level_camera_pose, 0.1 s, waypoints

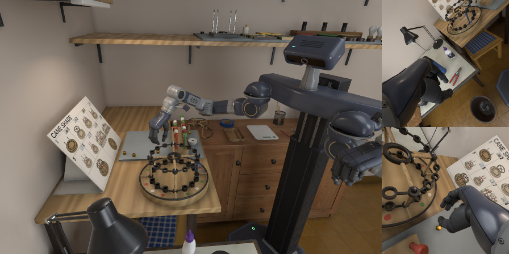R -129 528 920, 1 100 -1, -72 0 -70, 21, tips 15 29 123, 23 65 125, 6 66 125, -10 40 65, -22 39 59. L 447 407 503, 0 100 1, 100 0 -6, 7, tips 15 -31 125, 15 -62 125, 6 -44 74, -10 -41 66, -21 -39 59. Base. Camera 639, 1 44 90, 100 -3 0
R468632480501600499428500430021t500500500i500500500m500500500r500500500l500500500 L612602376500600501600500494007t500500500i500500500m500500500r500500500l500500500 B500500500

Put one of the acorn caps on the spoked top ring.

R463643490500600500426500432017t499498501i500502501m500501501r500500501l500500501 L612602376500600501600500494008i499500500
